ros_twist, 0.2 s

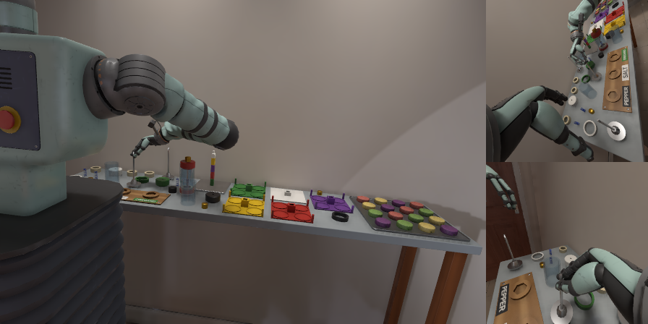R 464 -4 981, -44 52 -73, 76 64 0, 0, tips 13 31 105, 20 44 106, 6 44 105. L 369 256 1083, 0 0 -100, -77 64 0, 81, tips 13 10 103, 20 -89 104, 5 -90 105. Base. Camera -522 -515 1244, 97 9 -24, 11 -99 8

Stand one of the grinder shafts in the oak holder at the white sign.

right_twist: {linear: {x: 0.000, y: 0.002, z: 0.004}, angular: {x: 0.00, y: 0.00, z: 0.00}}
right_gripper: {position: 0.000}
right_thumb: {thumb_x: 0.000, thumb_y: 0.000, thumb_z: 0.000}
right_index: {index_x: 0.000, index_y: 0.000, index_z: 0.000}
right_middle: {middle_x: 0.000, middle_y: 0.000, middle_z: 0.000}
left_twist: {linear: {x: 0.000, y: 0.000, z: 0.000}, angular: {x: 0.00, y: 0.00, z: 0.00}}
left_gripper: {position: 0.081}
left_thumb: {thumb_x: 0.000, thumb_y: 0.000, thumb_z: 0.000}
left_index: {index_x: 0.000, index_y: 0.000, index_z: 0.000}
left_middle: {middle_x: 0.000, middle_y: 0.000, middle_z: 0.000}
cmd_vel: {linear: {x: 0.000, y: 0.000}, angular: {z: 0.00}}
